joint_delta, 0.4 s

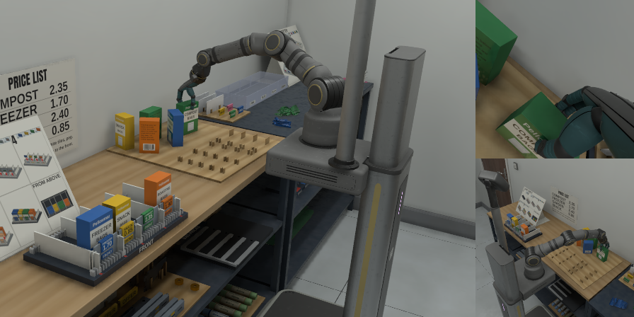R joints 30 60 27 57 -28 39 6, 653 -147 113, -14 3 -99, 98 -16 -14, 35, tips 13 16 104, 18 63 105, 3 64 105. Torso joints 579. Base. Camera -453 1726 757, 39 -84 -36, -89 -44 6

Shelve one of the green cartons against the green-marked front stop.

R502475508491510534493485t502523494i500484496m500490498 B500500500
